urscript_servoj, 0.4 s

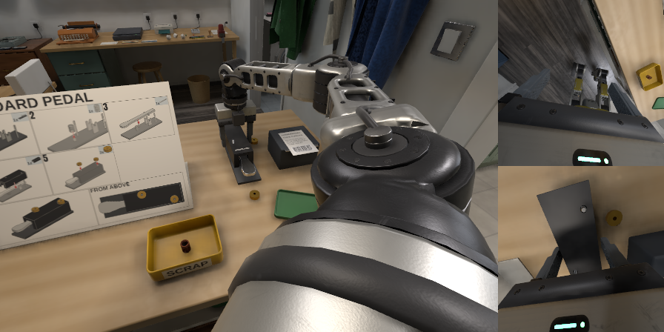R joints 68 76 -75 64 -92 82 -148, 412 -589 44, 0 0 -100, -71 -71 0, 72. L joints 132 43 -102 107 -56 98 -117, 367 168 315, 0 0 -100, 0 -100 0, 110. Torso joints 386. Base. Head -61 40. Camera 81 -74 449, 37 -67 -64, -87 -49 0
servoj([1.1920, 1.3231, -1.3033, 1.1120, -1.6093, 1.4375, -2.5780]) # right
rq_move(89) # right
servoj([2.3053, 0.7576, -1.7757, 1.8668, -0.9779, 1.7162, -2.0425]) # left
rq_move(0) # left
set_torso([0.386])
set_base([0.000, 0.000, 0.0000])
set_head([-1.0636, 0.6967])

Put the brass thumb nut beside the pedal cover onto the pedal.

servoj([1.2973, 1.3434, -1.2501, 1.1223, -1.6494, 1.5896, -2.5632]) # right
set_base([0.000, 0.000, -0.0002])
